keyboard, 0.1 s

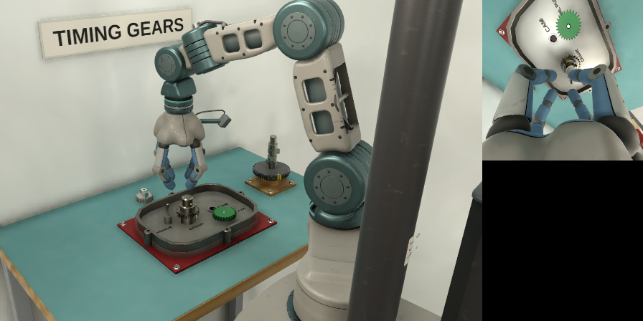R -122 496 963, -1 100 1, -61 0 -79, 37, tips 0 -28 157, 29 0 157, 0 28 157, -29 0 158. Base. Camera 616, 1 42 91, 100 -3 0

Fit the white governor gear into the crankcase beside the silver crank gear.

> a13 w14 e2 z2
